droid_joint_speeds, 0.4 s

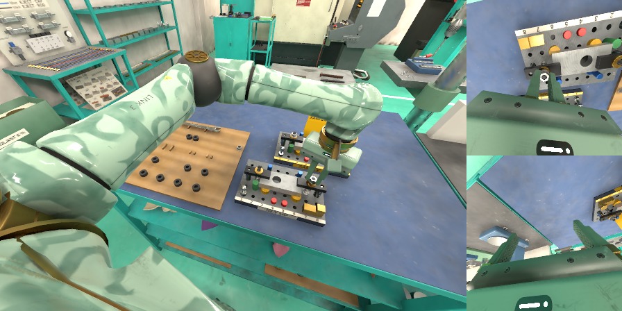R joints 133 63 -116 116 -121 82 -149, 533 -305 1059, 48 0 -87, 0 100 1, 110. L joints 107 10 -100 82 129 -99 94, 511 10 955, 0 1 -100, 12 99 1, 16. Torso joints 286. Base. Camera 156 43 1323, 59 38 -71, 54 -84 0

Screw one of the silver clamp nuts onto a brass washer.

[0.00, 0.00, 0.00, 0.00, 0.00, 0.00, 0.00, 0.00, -0.14, 0.02, 0.17, 0.01, -0.09, -0.17, -0.88, 1.00, 0.000, 0.000, 0.000, 0.000]
